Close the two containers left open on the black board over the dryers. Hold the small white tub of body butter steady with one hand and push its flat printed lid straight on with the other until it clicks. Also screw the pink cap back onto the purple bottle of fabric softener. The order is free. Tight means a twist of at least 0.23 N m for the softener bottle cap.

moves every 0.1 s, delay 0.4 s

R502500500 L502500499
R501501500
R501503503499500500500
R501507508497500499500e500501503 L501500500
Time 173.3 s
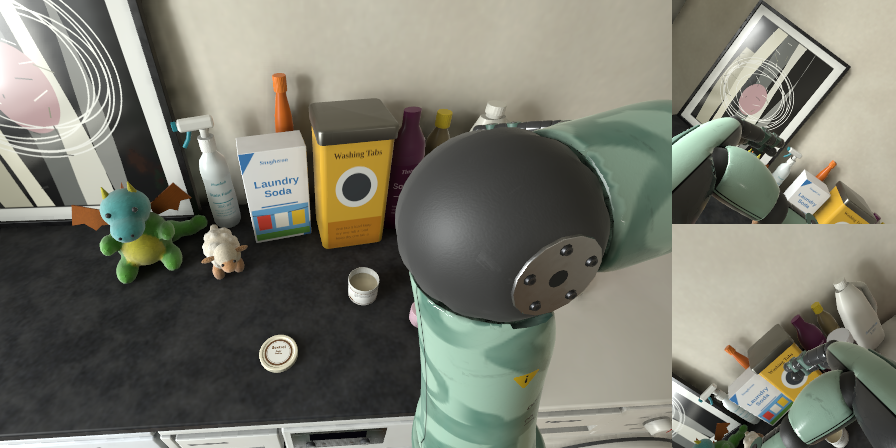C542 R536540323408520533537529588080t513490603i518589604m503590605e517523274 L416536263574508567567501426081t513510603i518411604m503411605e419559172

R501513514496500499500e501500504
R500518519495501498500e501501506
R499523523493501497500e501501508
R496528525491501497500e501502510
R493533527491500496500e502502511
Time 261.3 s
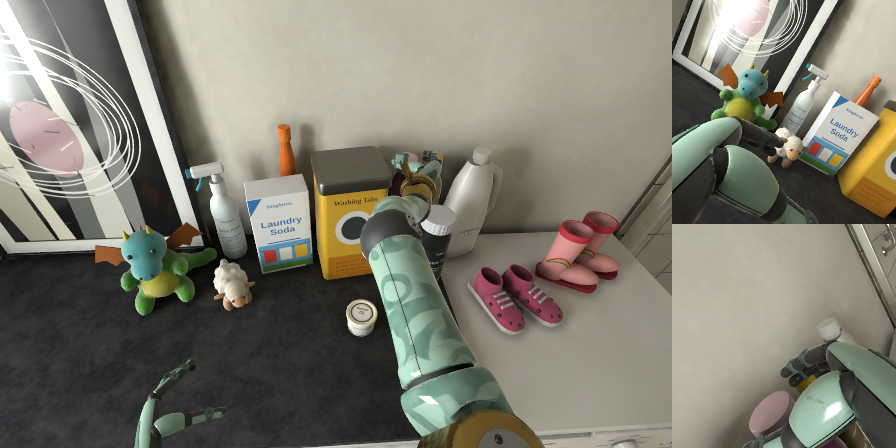C542 R543600414466518592594500535073t513497604i517582605m503582605e518572320 L450637306570526567569499428081t513511603i517411604m503410605e422585230

R512489467
R505495485
R502499496
hold
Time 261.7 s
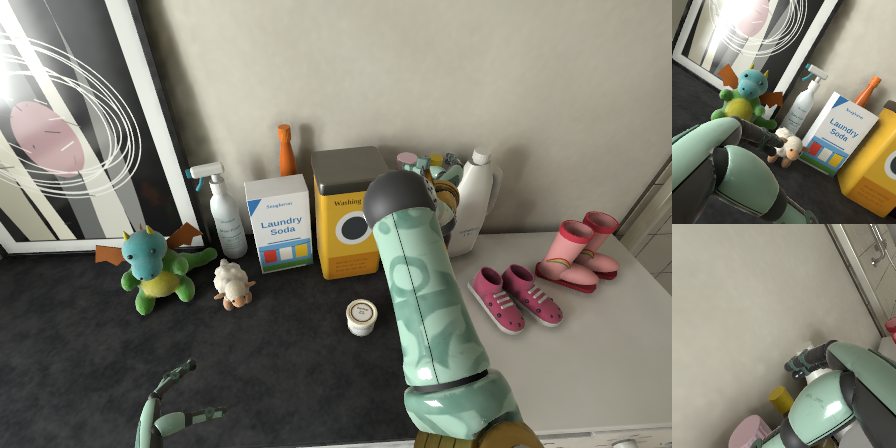C542 R550592396466518592594501535080t513489603i518590604m503590605e518551314 L450637306570526567569500428081t513511603i517411604m503410605e422585230

R500500499500500500500
hold
R501498497
R501497497
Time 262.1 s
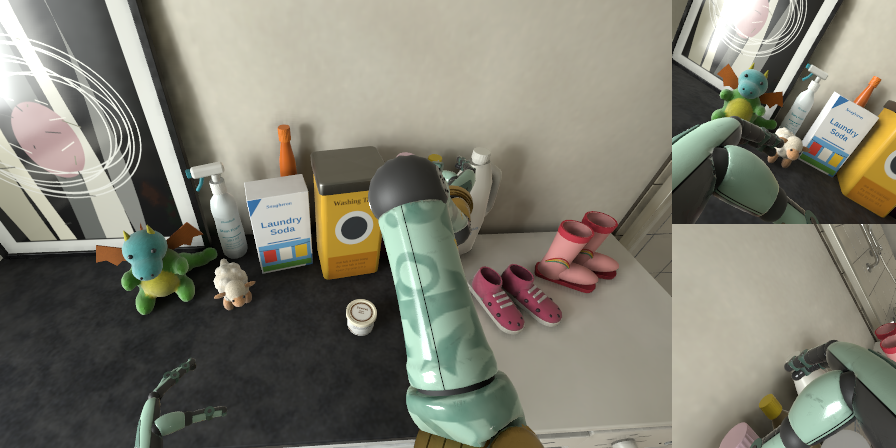C542 R551591393466518592594500535080t513489603i518590604m503590605e518549313 L450637307570526567569499428081t513511603i517411604m503410605e422585231

R500498497
hold
hold
hold
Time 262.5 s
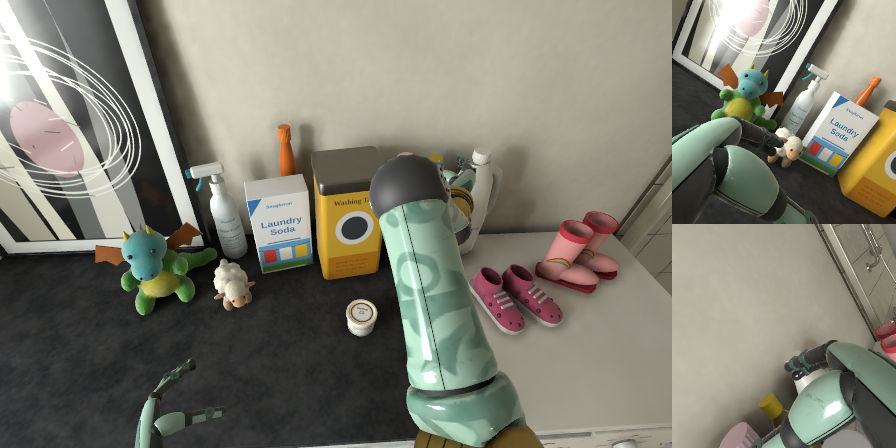C542 R551591392466518592594501535080t513489603i518590604m503590605e519549313 L450637306570526567569499428081t513511603i517411604m503410605e422585230

hold
hold
hold
hold
hold
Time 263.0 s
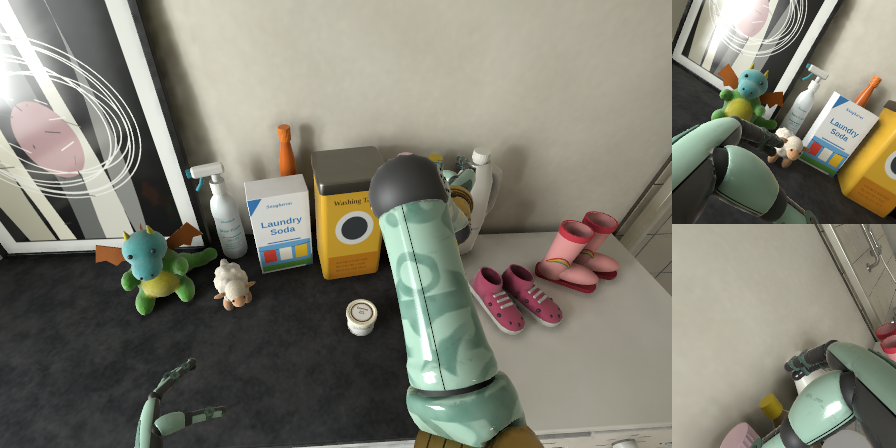C542 R551591392466518592594500535080t513489603i518590604m503590605e518549313 L450637306570526567569499428081t513511603i517411604m503410605e422585230

hold
hold
hold
hold
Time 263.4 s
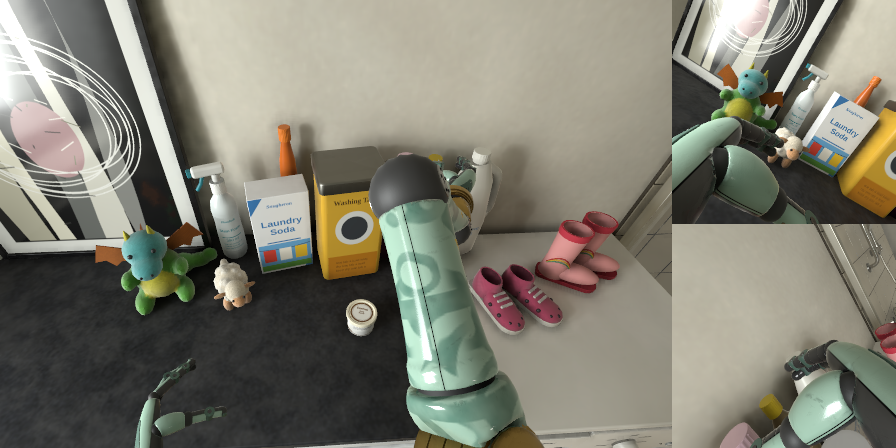C542 R551591392466518592594500535080t513489603i518590604m503590605e518549313 L450637306570526567569499428081t513511603i517411604m503410605e422585230

hold
hold
hold
hold
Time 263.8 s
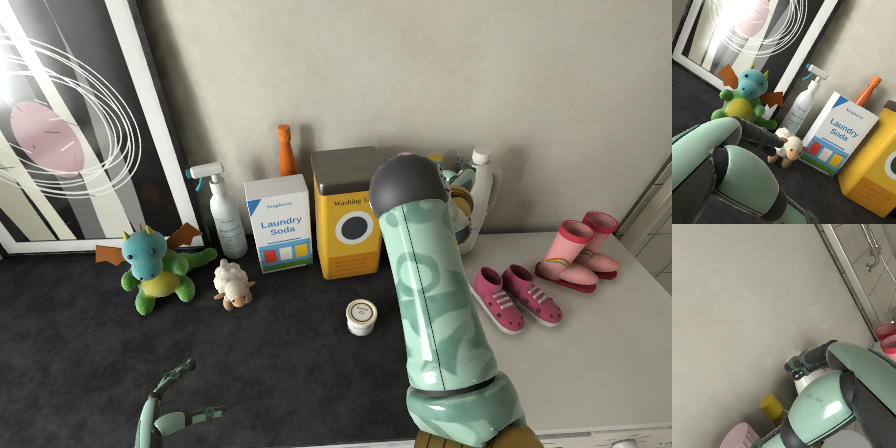C542 R551591392466518592594500535080t513489603i518590604m503590605e518549313 L450637306570526567569499428081t513511603i517411604m503410605e422585230

done
